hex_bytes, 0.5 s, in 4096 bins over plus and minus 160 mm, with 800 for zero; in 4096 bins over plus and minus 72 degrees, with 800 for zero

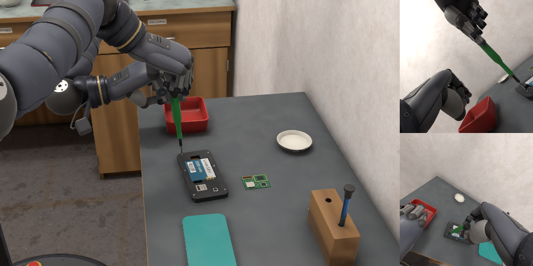R -48 458 805, 6 99 9, 99 -7 8, 3, tips 16 35 125, 16 60 126, 7 45 62, -10 43 56, -22 42 51. L -52 526 925, 80 54 26, -55 83 -1, 0, tips 21 -44 80, 18 -46 124, 6 -43 74, -10 -40 66, -22 -39 59. Base. Camera 1489, 0 56 83, 100 1 0

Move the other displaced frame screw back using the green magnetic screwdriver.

8227908007A07D8804FFF800800800800800800800800800800800800800800800800800800800800800FFF800800800800800800800800800800800800800800800800800800
